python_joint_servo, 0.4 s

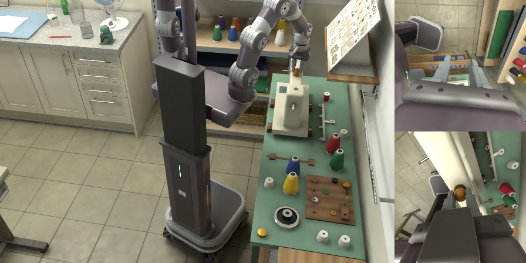R joints 16 19 17 103 0 41 -24, 423 -293 303, 0 0 -100, 13 -99 0, 27. L joints 14 -16 7 132 0 49 -92, 296 250 425, 14 4 -99, 97 21 14, 44. Torso joints 826. Base. Camera -1203 -873 1418, 59 45 -67, 57 -82 -4
right.servo_j([0.281, 0.328, 0.298, 1.796, 0.000, 0.720, -0.414])
right.gripper.move(0.027)
left.servo_j([0.252, -0.277, 0.118, 2.305, -0.004, 0.854, -1.604])
left.gripper.move(0.044)
torso.move(0.826)
base.move(0.000, 0.000, 0.000)

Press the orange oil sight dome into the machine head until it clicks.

right.servo_j([0.280, 0.334, 0.304, 1.795, 0.000, 0.709, -0.413])
right.gripper.move(0.000)
